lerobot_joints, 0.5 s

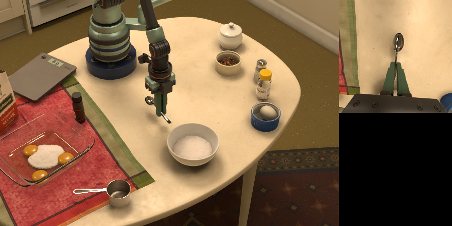R joints -38 23 124 33 -3, 276 214 52, 0 0 -100, -66 76 0, 6. Camera 1506 404 1190, -73 -10 -68, -13 99 -1
{"j1.pos": -37.7, "j2.pos": 22.8, "j3.pos": 123.8, "j4.pos": 33.2, "j5.pos": -3.2, "grip.pos": 7}

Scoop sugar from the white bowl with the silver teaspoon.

{"j1.pos": -38.8, "j2.pos": 18.4, "j3.pos": 111.1, "j4.pos": 43.3, "j5.pos": -6.3, "grip.pos": 1}
